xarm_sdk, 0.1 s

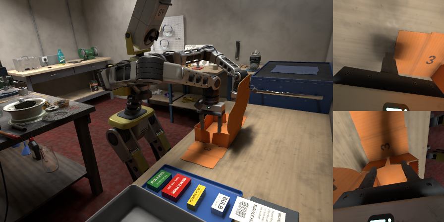R 439 -41 86, 1 0 -100, -100 1 -1, 69. L 445 362 27, -3 0 -100, -9 -100 0, 0. Base. Camera 743 -816 508, -53 76 -37, 83 55 -6
right.set_servo_cartesian([439.4, -41.5, 86.2, -179.2, 0.1, -90.7])
right.set_gripper_position(532)
left.set_servo_cartesian([445.2, 362.0, 26.9, 180.0, 2.0, -5.3])
left.set_gripper_position(0)
base.move(0.0, 0.0, 0.0)

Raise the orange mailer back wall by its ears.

right.set_servo_cartesian([439.5, -42.7, 77.3, -180.0, 0.0, -90.5])
right.set_gripper_position(537)
left.set_servo_cartesian([446.1, 361.4, 26.7, 180.0, 1.8, -5.3])
